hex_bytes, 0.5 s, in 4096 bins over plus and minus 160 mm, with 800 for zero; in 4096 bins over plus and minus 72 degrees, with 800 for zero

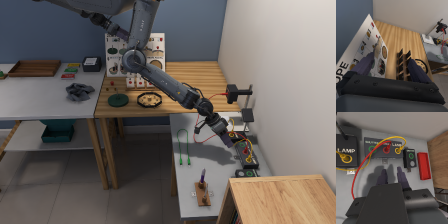R 293 802 796, 57 76 -31, 12 -45 -88, 29. L -262 603 1572, 85 52 -3, 3 -10 -99, 94. Base. Camera 897, 1 62 79, 100 -2 0

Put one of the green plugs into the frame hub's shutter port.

49F7AC59770C69A460A78800800800800800800000800800800
